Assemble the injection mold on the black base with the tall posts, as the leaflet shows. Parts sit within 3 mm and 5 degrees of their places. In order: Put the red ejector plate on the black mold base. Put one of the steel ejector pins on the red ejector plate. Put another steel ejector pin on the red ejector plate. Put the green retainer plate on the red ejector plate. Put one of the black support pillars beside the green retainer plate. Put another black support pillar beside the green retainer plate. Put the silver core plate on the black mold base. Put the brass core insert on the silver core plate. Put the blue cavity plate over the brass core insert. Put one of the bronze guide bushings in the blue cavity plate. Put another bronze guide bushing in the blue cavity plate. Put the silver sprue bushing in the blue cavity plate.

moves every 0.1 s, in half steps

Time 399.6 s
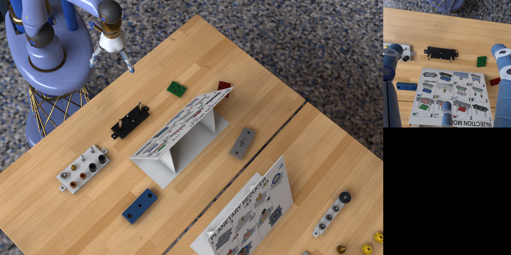C564 R460845483500600500591501542142t500418647i571541647m429541647e390795525

hold
R500494500
R500480500e500482500
R500464500e500464500
R500452500e500454500
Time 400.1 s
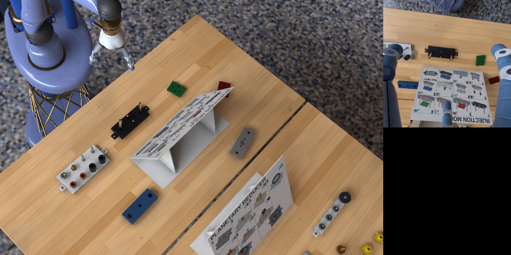C564 R460840483500600500591500542142t500418647i571541647m429541647e391791525

R500450500e500456500
R500454500e500456500
R500466500e498456502
hold
R500496500
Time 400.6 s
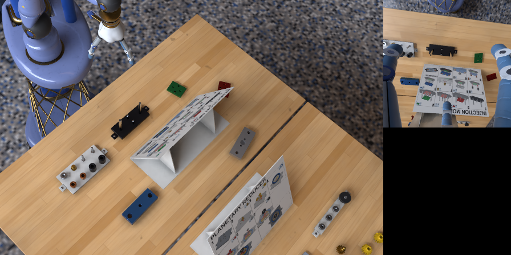C564 R460831483500600500591500542142t500418647i571541647m429541647e391780525

hold
hold
hold
B501502502
B505509509
B511520519
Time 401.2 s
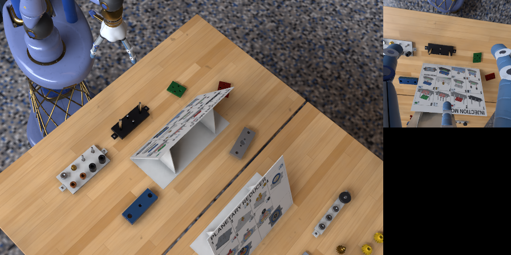C564 R462831484500600500590500543142t500418647i571541647m429541647e392781525

B517531530
B521541540
B525548548
B527554553
B529557556
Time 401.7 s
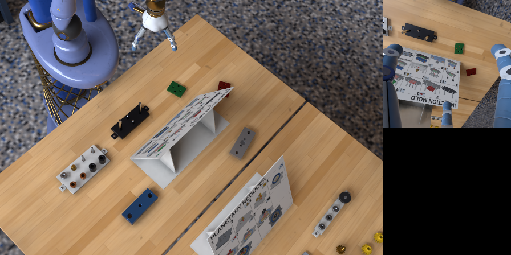C564 R500831500500600500581500558142t500418647i571541647m429541647e420781527

B529558556
B529557555
B527553551
B524546545
B519537536
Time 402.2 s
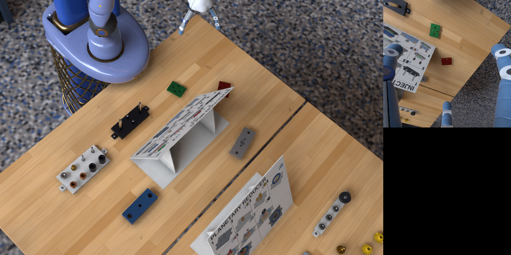C564 R534831522500600499570501571142t500418647i571541647m429541647e454781537

B514526526
B508515515
hold
hold
hold
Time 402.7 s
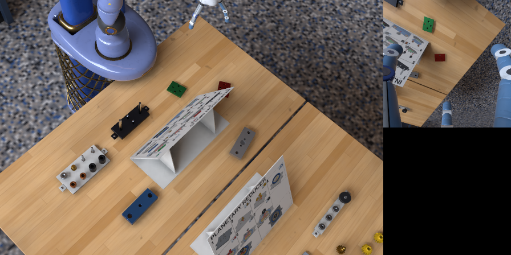C564 R543831530500600499567501575142t500418647i571541647m429541647e463781541

hold
hold
hold
hold
R508508497500506500500
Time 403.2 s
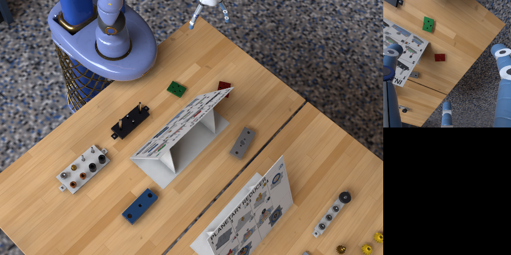C564 R543831530500600500567500574142t500418647i571541647m429541647e463781541

R532532490498520500500
R564568479496538499500
R590606467496556499500
R604638455498572500500e606532481
R601662446498580498500e610544466
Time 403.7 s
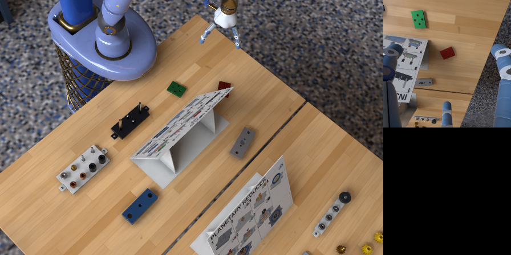C564 R563857522498600497593503536142t500418647i571541647m429541647e481785539

R588672440501580496500e603552459
R566664447503574494500e589554458
R547640456503564494500e568548461
R527600470503546496500e543534470
R511552483501524496500
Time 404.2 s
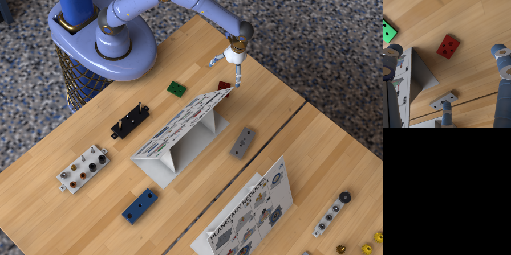C564 R577893510498600500598502481142t500418647i571541647m429541647e503799529

R503516494
R500502500
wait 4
R500498500
hold
hold
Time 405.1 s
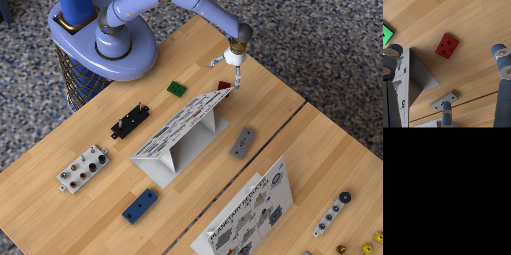C564 R577893510500600500598500480142t500418647i571541647m429541647e503799529

hold
R500514500t500505500i496498500m504498500
R500532500t500511500i491495500m509495500
R500556500t500511500i490494500m510494500
R500574500502500500500t500509500i491495500m509495500
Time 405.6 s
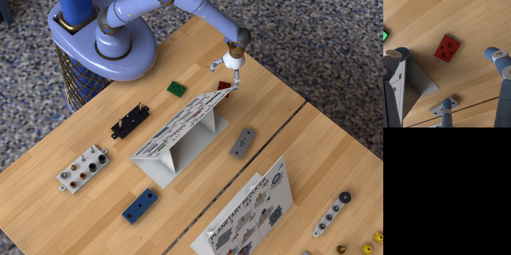C564 R577902510500600500598500480125t500429647i561535647m439535647e505801528

R500584500t500507500i491495500m509495500
R500584500t500505500i491495500m509495500
R498568500t500505500i492495500m508495500
R500546500t500506500i497498500m503498500
R500522500t500507500i497498500m503498500
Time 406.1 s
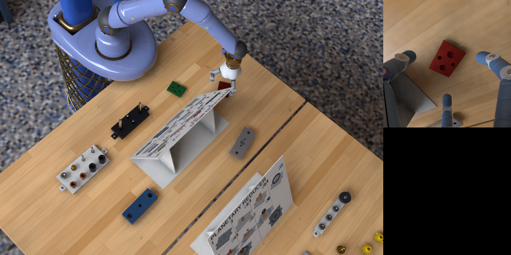C564 R577920510499600501598501480103t500439647i551529647m449529647e512808526

Ri489494500m511494500
Rt500498500i499500500m501499500
Rt500501500i501501500m499501500
R498502500
R496514499
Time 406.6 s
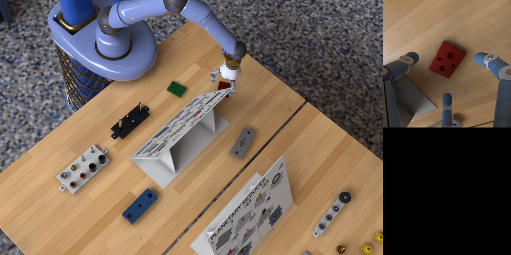C564 R577920510500600501598500480097t500443647i548528647m452528647e513808526

R496530499498498500500
R498542500
R500546500
R498538500
R500524498
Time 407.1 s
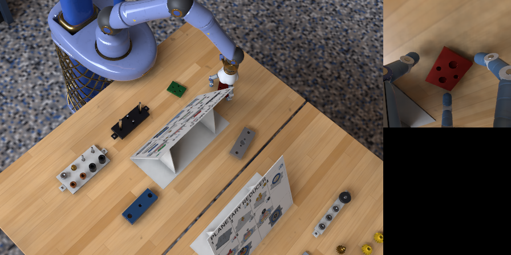C564 R576930510500600500598500481097t500443647i548528647m452528647e516813525

R500512500
hold
hold
Rt500505500i497498500m504498500
hold
hold
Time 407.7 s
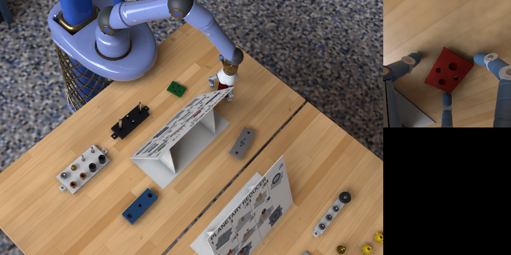C564 R576931510500600500598500481093t500447647i547528647m453527647e517814525

Rt500502500i496498500m504498500
Rt500502500i496498500m504498500
Rt500502500i496498500m504498500
Rt500504500i496497500m504498500
Rt500504500i496497500m504497500
Rt500504500i496497500m504497500
Rt500505500i496498500m501500500
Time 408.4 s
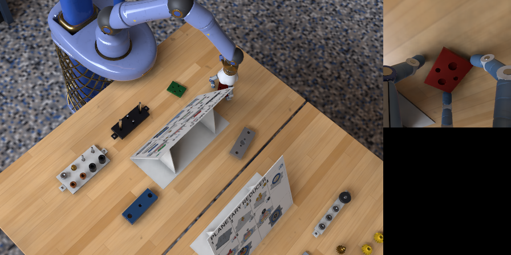C564 R576931510500600500598500481082t500453647i543525647m457525647e517814525

Rt500505500i500500499m500501500
Rt500505500i500501500
Rt500506500
Rt500506499
Rt500506500
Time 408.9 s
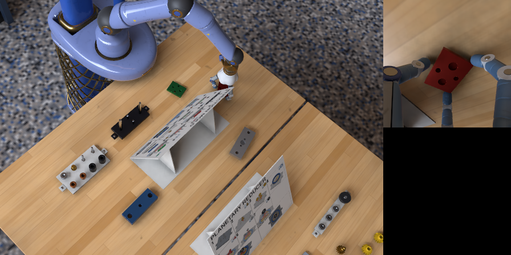C564 R576931510500600500598500481077t500461647i543525647m457525647e517814525

Rt500505500
Rt500505500
Rt500505500
Rt500505500
Rt500503499i495497500m505497500
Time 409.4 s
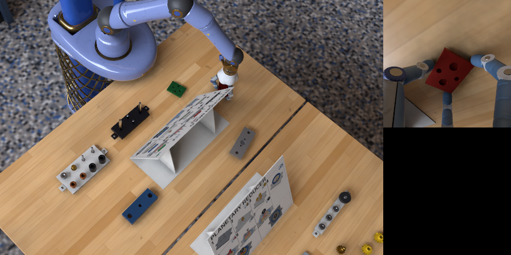C564 R576931510500600500598500481072t500468647i543525647m457526647e517814525

Rt500507497i488493498m512492498
Rt500511496i481489497m519489497
Rt500511496i481490496m519490496
R498500500
Ri482492497m518492497
hold
Rm519492497
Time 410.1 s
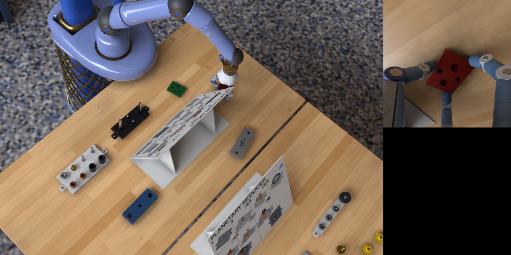C564 R576931510500600500598500481066t500471645i541523646m459523646e517814525

hold
R500492500
R498476500
R486454500500502500500i481493496m519493496
R465438503500504500500
R437428505500508500500
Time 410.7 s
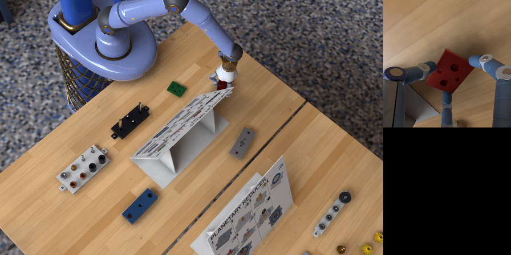C564 R573923510500600500598500480066t500472645i541523646m459523646e512807526

R408428507500512500500
R389438500502514502500
R382448491502516502500
R380460476500516502500t500508498i480494497m519494497
R379470460500518502500
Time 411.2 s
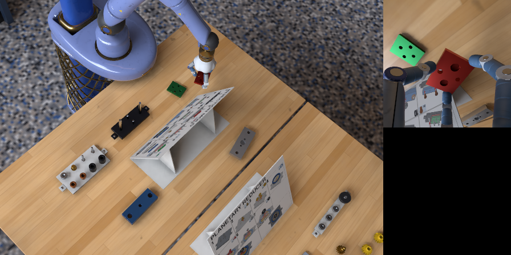C564 R545908509501600500595499468066t500472645i541523646m459524646e488789529

R381476446501518504500
R384480437501518504500
R387484433500518502500
R389486431500518502500i480494496m520493496
R390488425500518502500
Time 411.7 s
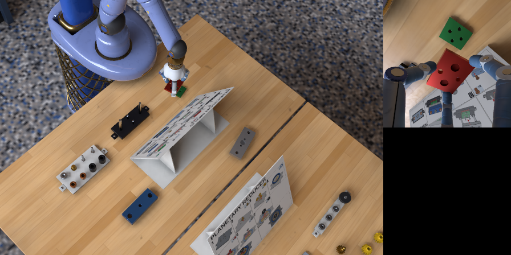C564 R515902493501600500588499453066t500472646i541524647m459524646e468783530

R392490424500518502500
R392492422500518502500
R393492420499518504500
R398492422499518504500t500506498i479493496m520494497
R409494428498516502500
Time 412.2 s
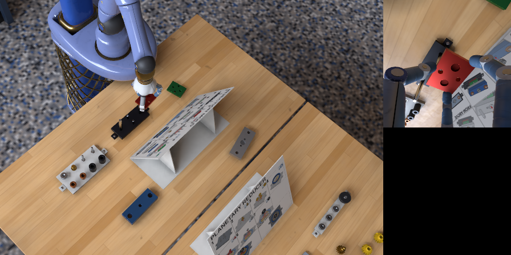C564 R489900474500600501580500440066t500472646i541524646m459524646e461782527

R426496441498512502500
R448498456500508502500m521494496
R470498473500506502500i479494496
R486498488
Ri480494496m521494496
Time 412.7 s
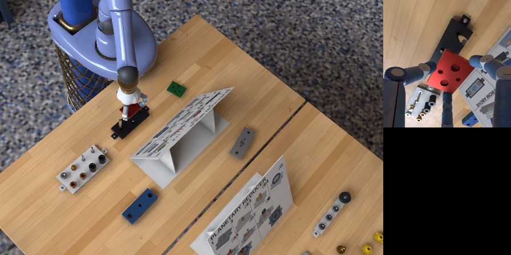C564 R474900463500600501575500433066t500472646i541524646m459524646e461783523

Rt500505498
hold
hold
R500518502498500500500i479495496
R497540504496502499500m521495496
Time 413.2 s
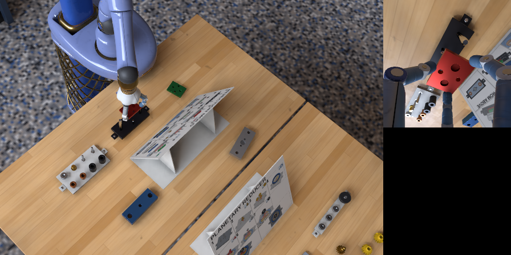C564 R474902463500600499574500433066t500472646i541524646m459525646e462783522

R498564502
R498578502i480495496m520495496
R498570500
R498550500t500504499
R498524502498500498500m521495496
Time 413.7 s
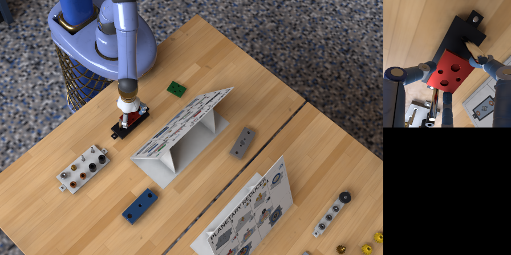C564 R473919463500600499574499433066t500472646i541524646m459525646e468788510

hold
R500498500
hold
R500500500
hold
Rt500504499i479496496
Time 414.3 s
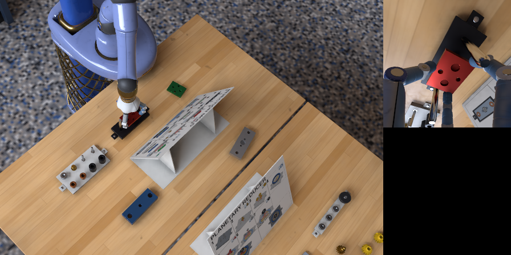C564 R473919463501600498574498433067t500472646i541524646m459525646e468788510

R500502500502500500500
R500504500
R500506500
R502508500
R500510500
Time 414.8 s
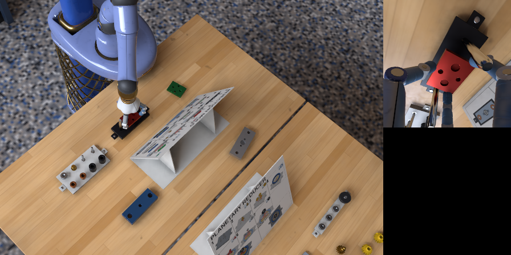C564 R473921463501600499574499433067t500472646i541524646m459525646e469789508

R500510500
R500508500
R500508500
R500510500
R500510500
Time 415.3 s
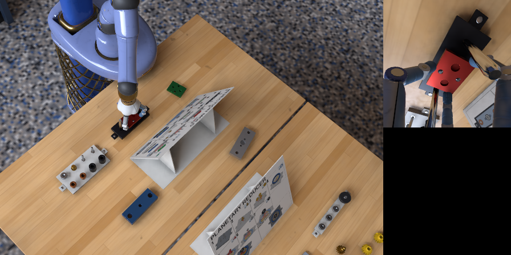C564 R473924463501600499574499433067t500472646i541524646m459525646e470790506

R500508500
R500508500
R500510500
R500510500
R500508500
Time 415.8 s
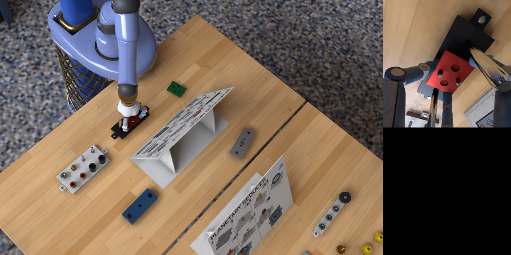C564 R473927463501600499574499433067t500472646i541524646m459525646e470792503

R500508500
R500506500
Rt500503499
R500500500
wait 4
Rt500502500i490498499m511498499
Rt500499500i500500501m500500501
Ri501500500m499500500
Rt500498500i501501500m499501500
R500498500t500498500i501501500m499501500
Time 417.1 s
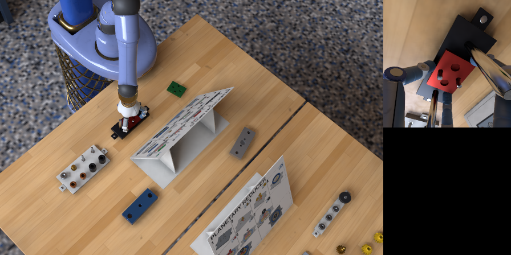C564 R473928463501600499574499433070t500470646i543525647m457525647e470792502

R500492500t500497500i502502500m498502500
R500476502t500487500i507505500m493504500
R500460502t500478501i511506500m489506500
R498450500502500502500t500480501i508504500
R500450498t500488500i503501500m496502500
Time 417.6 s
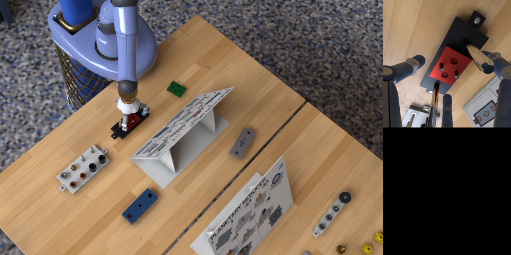C564 R473921463501600499574499433095t500453647i552530647m449530647e469789509

R500468498502500502500i499499499m501499499
R500488500i497498500m503498500
Ri497498500m504498500
R500500500i496498500m504498500
Rm503498500
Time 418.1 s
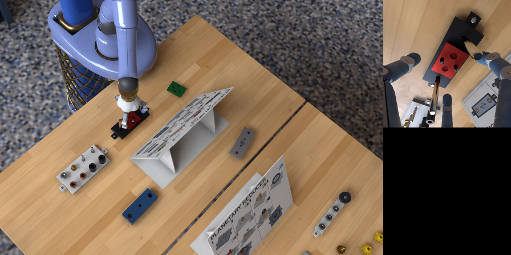C564 R473916463499600500574501433096t500445647i549528647m451529647e468787512

Rt500497500i500500499m500499500
R496500489t500503500i496498500m504497500
R490500474500502500500t500509500i492495500m509495500
R477500450500506500500t500511500i489494500m510494500
R464500426500510500500t500509500i489494500m510494500e506522456
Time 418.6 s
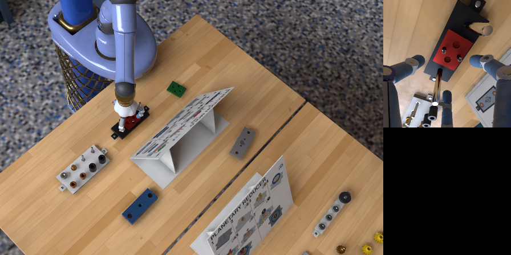C564 R471916458499600500573501431080t500452647i542524646m458524647e468789508

R451500410500512500500t500511500i490494500m510494500
R438500402498512500500t500512500i490494500m511494500
R423500406498512500500t500512500i490494500m511494500
R411502416498512500500t500513500i490494500m511494500
R409508430498512500500t500513500i490494500m511494500
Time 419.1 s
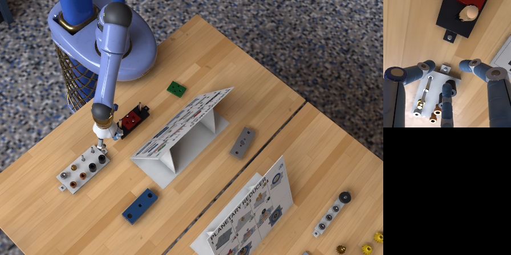C564 R450916432500600501564501423041t500472647i525514647m475514647e465797492

R413514445498512500500t500512500i490494500m511494500
R435524462498510500500t500503499i496498499m504498499
R464530481t500507497i491495496m509495496
R487524494t500502500i497498500m502498500
R498512500t500505499i496497499m505497498
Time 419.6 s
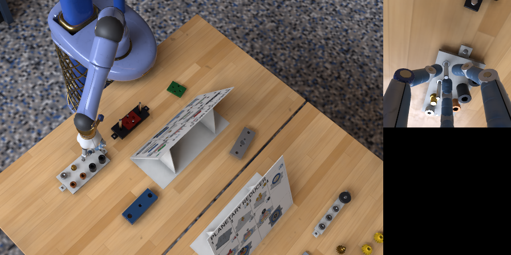C564 R438922425500600501560500420019t500482646i515509645m485508645e458804483

Rt500507497i492495496m509495496
Rt500499500i500500501m500500501
Rt500502499i497499499m503499499
Rt500495503i505503503m495503503
Rt500499502i501501502m499501502
R498498500t500501502i500500502m500500502
R498498502t500504500i497499501m503498501
